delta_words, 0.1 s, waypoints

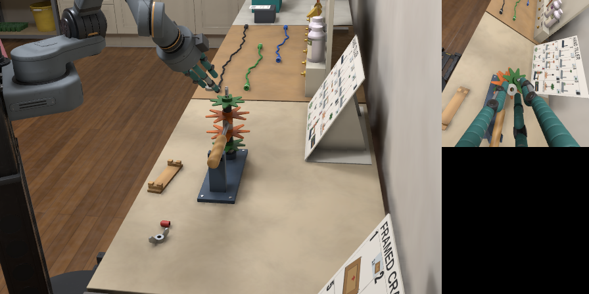R -50 525 1401, 40 73 55, 44 -68 58, 32. Base. Camera 792, -2 46 89, 100 4 0

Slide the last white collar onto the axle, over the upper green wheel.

R right 43 up 3 away 2 cw 4 tipright 1 close 2 B500500500
